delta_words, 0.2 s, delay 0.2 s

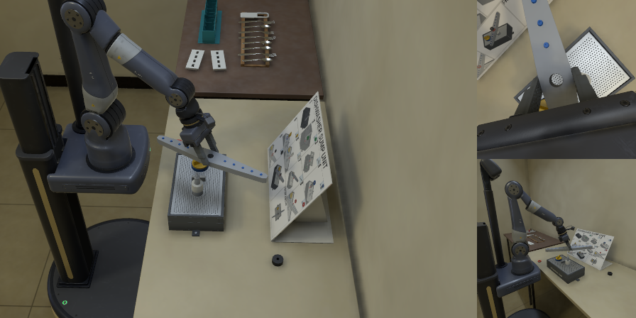R -63 1131 1205, 37 91 -18, -46 1 -89, 47. Base. Camera 1332, 1 69 73, 100 -2 0

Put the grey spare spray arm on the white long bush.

R left 40 down 17 near 27 ccw 11 tipleft 1 close 10 B500500500
